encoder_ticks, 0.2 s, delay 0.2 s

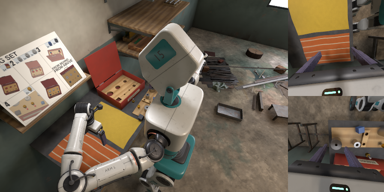R joints 85 95 -94 124 -100 76 -143, 347 -431 87, 14 -2 -99, 13 99 0, 74. L joints 110 58 -97 117 -76 95 -31, 390 250 212, 0 0 -100, -100 0 0, 128. Torso joints 378. Base. Camera -41 510 1039, 30 -60 -74, -88 -47 3
3020,3134,980,3461,914,2917,426,74,3305,2711,943,3382,1186,3123,1694,128,378,0,0,2048

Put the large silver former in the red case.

2992,3124,959,3451,888,2875,435,74,3305,2711,943,3382,1186,3123,1694,128,378,0,0,2048
